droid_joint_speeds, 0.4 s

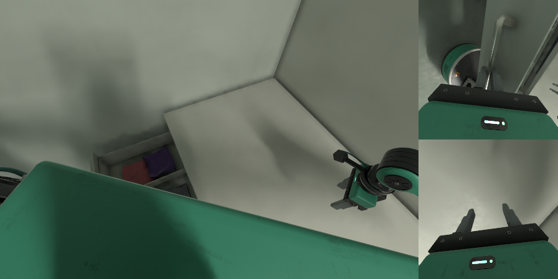R joints 66 80 -88 137 70 -78 -9, 358 -340 936, 1 0 -100, 93 -37 1, 66. L joints 11 86 -112 95 53 47 70, 86 491 707, 43 -56 -71, 44 -55 71, 12. Torso joints 703. Base. Head 14 57. Camera 120 17 1480, 52 13 -84, 24 -97 0

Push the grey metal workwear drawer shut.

[0.00, 0.00, 0.00, 0.00, 0.00, 0.00, 0.00, 0.40, 0.02, 0.00, 0.03, 0.07, 0.03, -0.09, -0.04, 1.00, 0.000, 0.000, 0.000, 0.000, 0.00, 0.00]
